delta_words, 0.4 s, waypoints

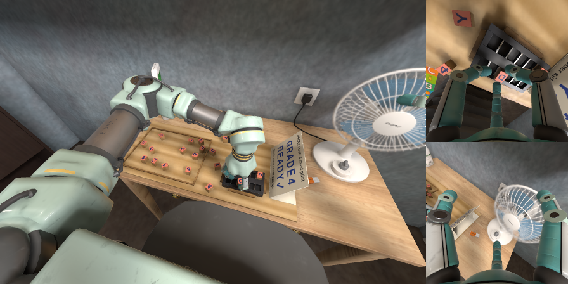R 419 157 239, -11 41 91, 99 15 6, 142, tips 0 -82 147, 71 41 147, -71 41 147. L 87 490 282, 3 100 6, 70 -6 71, 32, tips 0 25 146, 17 -10 145, -24 -14 148. Base. Head 16 47. Camera 545, 0 73 68, 100 0 0

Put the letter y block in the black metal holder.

R left 1 L left 51 up 22 away 46 tipnear 2 cw 3 tipleft 1 open 4t500502500i505497501m501501498 B500500500
